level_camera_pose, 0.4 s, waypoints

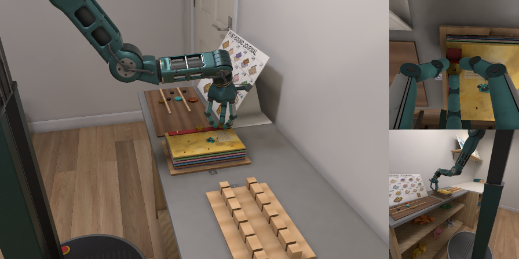R 89 554 1026, 0 100 0, -25 -1 -97, 19, tips 0 -17 153, 16 9 153, -16 9 153. Base. Camera 630, 0 49 87, 100 0 0
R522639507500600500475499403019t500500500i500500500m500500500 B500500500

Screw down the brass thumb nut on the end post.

R522639507499600499421499439003t500519490i477487485m523486485
